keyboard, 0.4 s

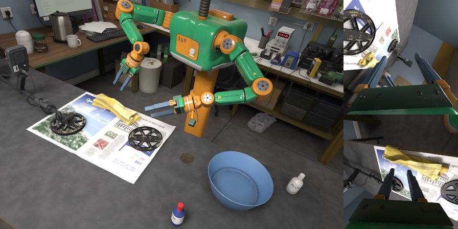R -196 579 937, -46 89 3, 78 42 -47, 36. L -24 544 698, -94 33 -5, -25 -78 -57, 80. Camera 721, 7 61 79, 99 -11 0

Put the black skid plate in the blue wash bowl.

L> a29 f78 w42 i54 q28 l17
